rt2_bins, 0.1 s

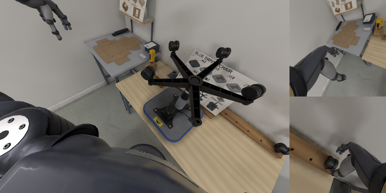R 472 -745 109, 0 0 -100, 86 -51 0, 66, tips 15 6 124, 24 87 126, 6 88 126, -10 40 66, -21 39 60. L 429 528 532, 0 0 -100, -91 -42 0, 78, tips 15 0 124, 24 -93 126, 6 -93 125, -10 -40 66, -21 -39 59. Base. Head 21 57. Camera 116 25 729, 51 20 -84, 36 -93 0

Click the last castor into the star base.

0 128 128 126 128 128 128 77 128 128 128 128 128 128 128 128 128 128 128 128 128 128 128 128 128 128 128 128 128 48 128 128 128 128 128 128 128 128 128 128 128 128 128 128 128 128 128 128 128 128
